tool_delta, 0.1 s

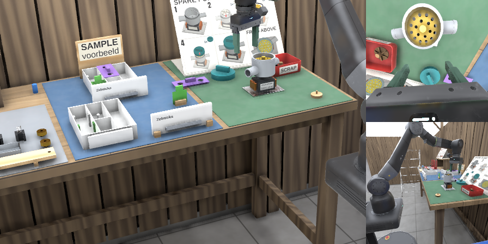R 189 706 2023, 1 100 -1, -74 0 -67, 83. Base. Camera 850, -2 44 90, 100 5 0

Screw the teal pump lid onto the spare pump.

R439502515500499497520 B500500500
